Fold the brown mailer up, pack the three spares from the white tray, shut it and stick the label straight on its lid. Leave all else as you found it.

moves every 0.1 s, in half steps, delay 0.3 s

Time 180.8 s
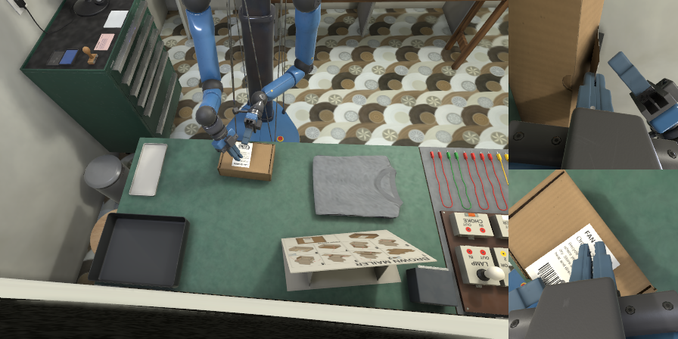C563 R472745383545583467441500420006e439734473 L475750404471514405498401486000e549744516

R500520500
R500518500
hold
R500510500
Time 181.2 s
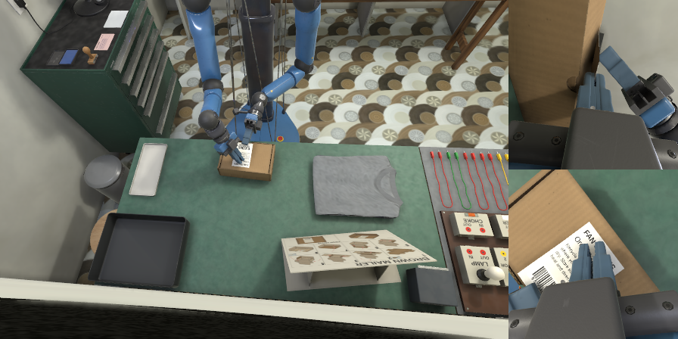C563 R472750383545583467441500420006e438735475 L475750404470514405497401486000e549744516

hold
hold
L500496500500500500512
L500494500
L499492501
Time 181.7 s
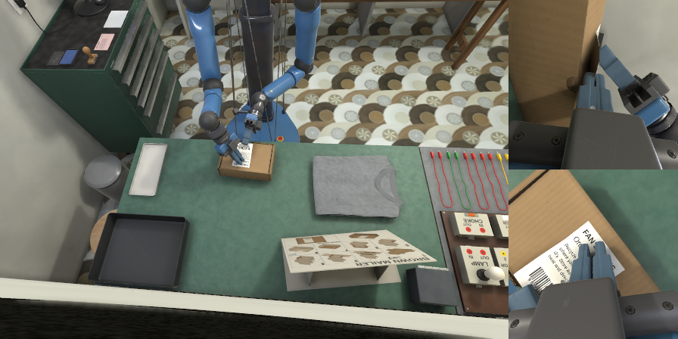C563 R472751383545582466441499420006e438735476 L475750404471514405498401486000e549744516

L500492503
L503494514
L509494525
L521492530
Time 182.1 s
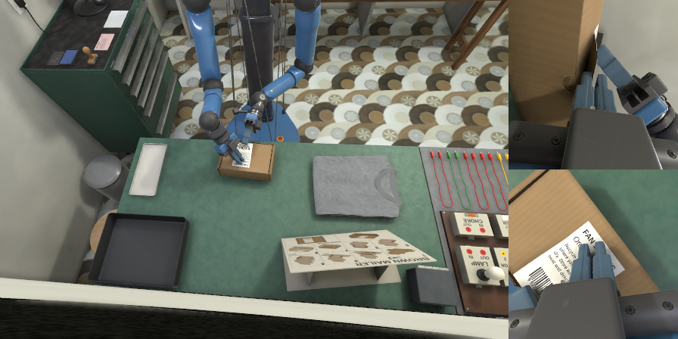C563 R472751383545582466441499420006e438735476 L475748404470514405497401486012e549744516

R500506500 L532488527
R500492503 L543484521503498500500
R502478507 L554480515
R504478525 L561478513503498500500
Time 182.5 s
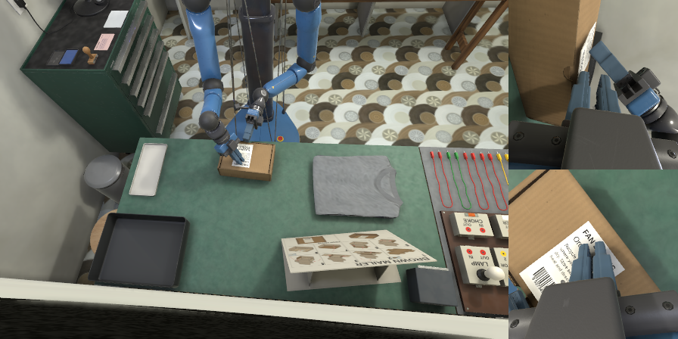C563 R472751383545582466441499420006e438735476 L479747410470514405497401486012e555743521

R506494544 L560478512504498498500
R506516535 L537486507
R502530515 L511494502500500500500
R500524503
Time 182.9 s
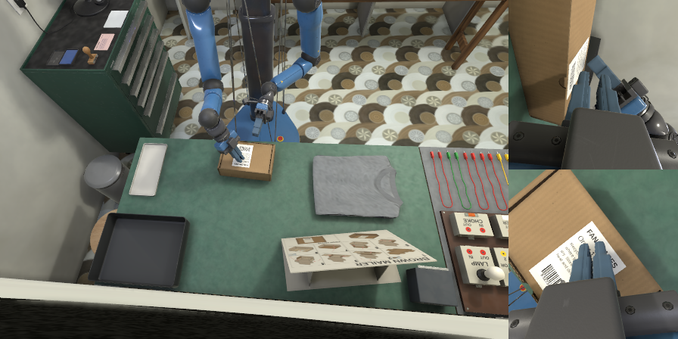C563 R473748387545583466441500420006e439736479 L491743413472517406497401483012e560741530

R499506499
R500492500
R500476506
R504478525
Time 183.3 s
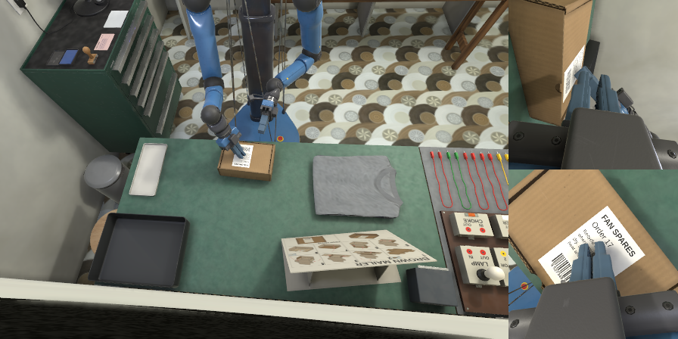C563 R473751390545582466441499420006e438738482 L494741414472517406497401483012e560740531

R506494544
R506516535
R502530515
R500524503
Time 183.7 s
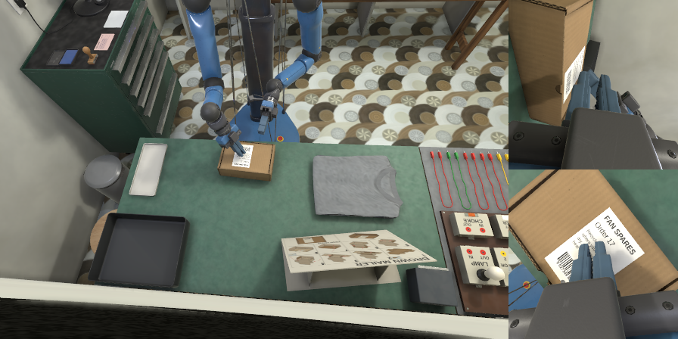C563 R474748394545583466441500420006e438739484 L494742414472517406497402483012e560740531

R500506500
R501492501
R502476507
R505476524
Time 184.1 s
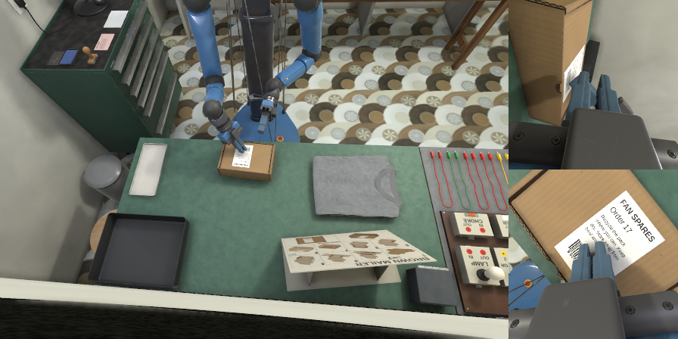C563 R474752397545582466441499420006e438740488 L494741414472517406497401483012e560740531

R507494542
R506518535
R502530515
R500522503
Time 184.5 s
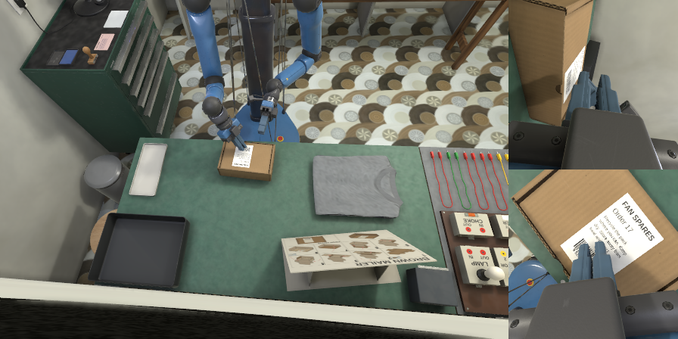C563 R475748401545583466441500420006e438741490 L494742414472517406497402483012e560740531

R499508499
hold
hold
hold
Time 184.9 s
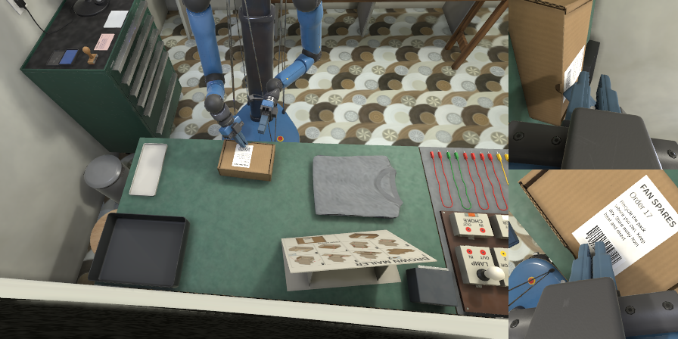C563 R475752404545582466441499420006e438742494 L494741414472517406497401483012e560740531

hold
L500502497
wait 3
R499480499503500500540 L500472497500500500540
R494454500501502501540 L503446494500502497540
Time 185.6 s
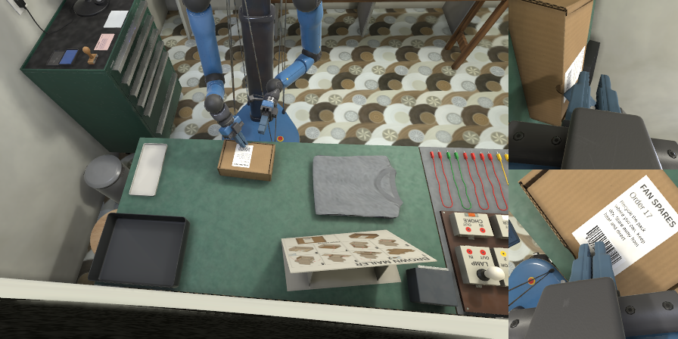C563 R475752404545582466441499420006e438742494 L494742414472517406497401483012e560740531

R472444504496508499540 L518444481502504489540
R450452513493514496540 L534452469503508479540
R434466515493518496540 L544462461503512470540
R426480516491520495540 L548472454504514466500
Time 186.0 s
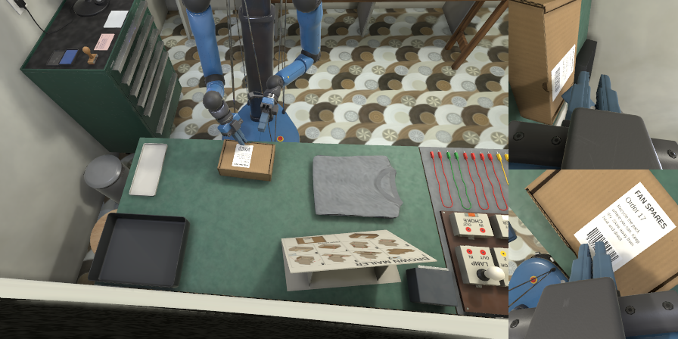C563 R471743405544582463437499422011e438741491 L497732411471520406491402482027e557741530

R421486517490522493527 L553478448506516462500
R410486521490524493500 L561478440507518457500
R400486522488526495500 L568478435507520454500
R398486522487528493500 L570476434507522452500
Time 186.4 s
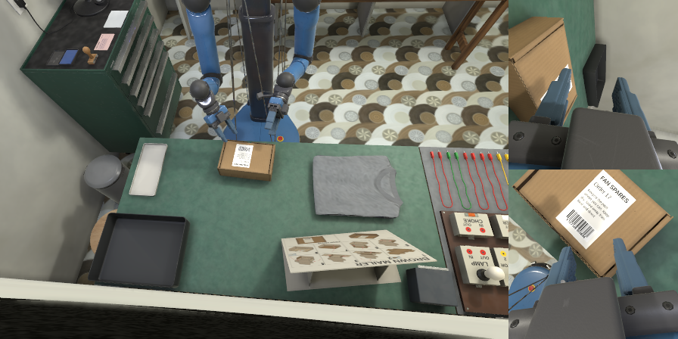C563 R454738409541577451426497433060e434743499 L508726400467532411463409481060e546744523

R398484522487528493500 L573478439505520450500
R398484522487528493500 L583484457504520449500
R399484524487528493500 L591492481499522448500
R399484524487528493500 L593504515492522452500
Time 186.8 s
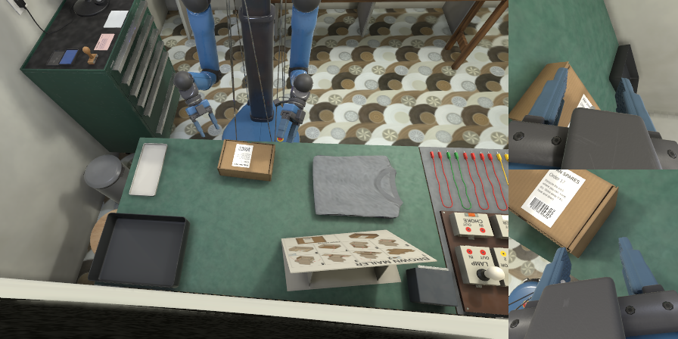C563 R434735413534570438415496448060e432745509 L522721388467545417434426485060e542745499

R398484522487530493500 L591512540490520458500
R396482524487530493500 L588516552488518459500
R396482524488528495500 L587518553487518461500
R396484521488528495500 L586518552487518461500
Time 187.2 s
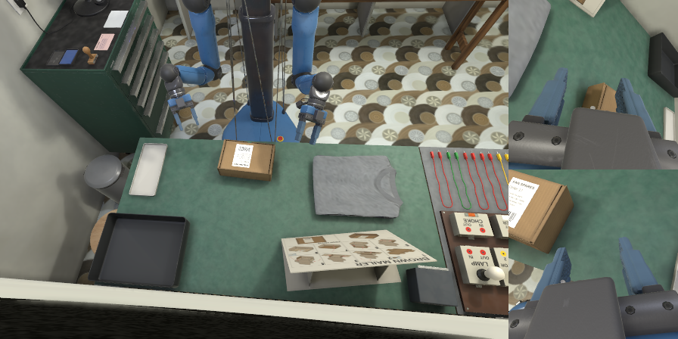C563 R412732418523562425405497468060e433745515 L542722389472553420411454500060e545744494

R406486519490526493500 L586518552487518461500
R444494511493516496500 L587518553487518461500
R482498502 L580516549489516465500
L548510528493510478500
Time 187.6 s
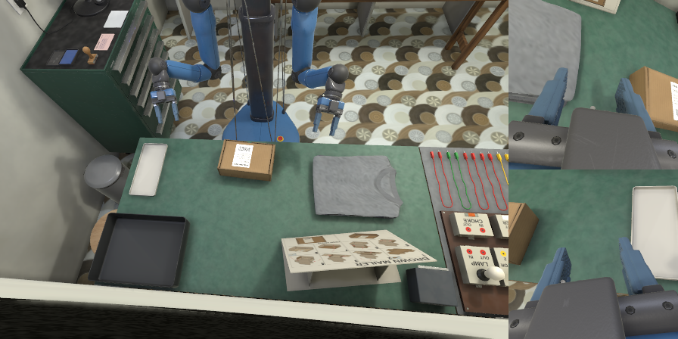C563 R388728424509553416401500489060e431745515 L563726403476553419403486519060e545745503

hold
L499502499
hold
hold
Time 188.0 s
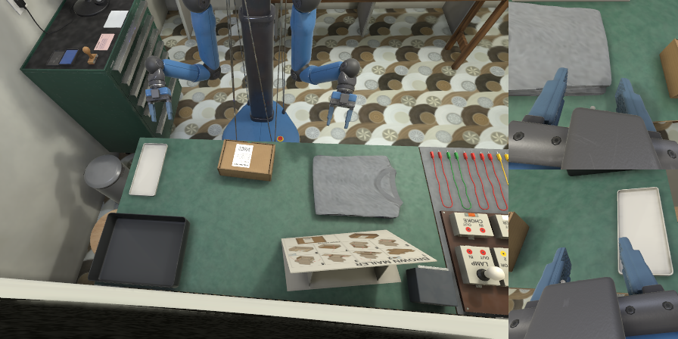C563 R388728424508553415400500490060e431745515 L572728408478552418403501526060e544745505

hold
L501498501
L501498501
hold
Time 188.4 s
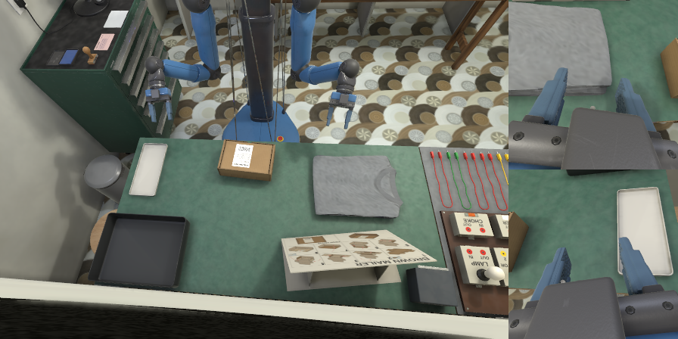C563 R388728424508553415400500490060e431745515 L572728408479553418403501526060e544745506

hold
hold
hold
hold
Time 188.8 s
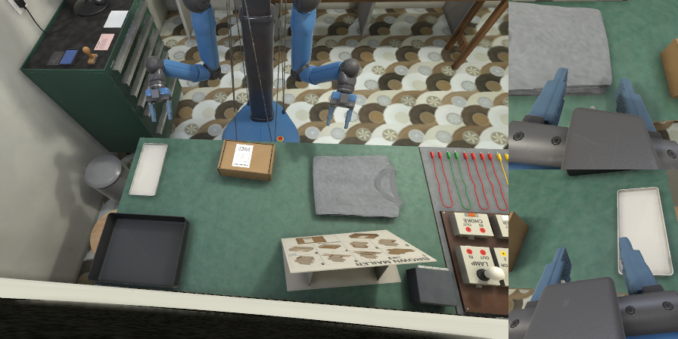C563 R388728424508553415400500490060e431745515 L572728408479553418403500526060e544745506

hold
hold
hold
hold
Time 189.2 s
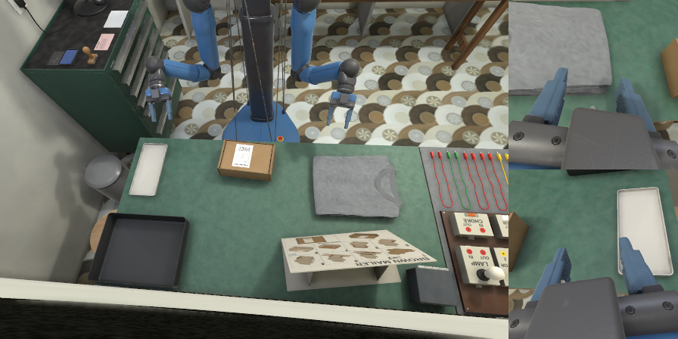C563 R388728424508553415400500490060e431745515 L572728408479553418403500526060e544745506

done
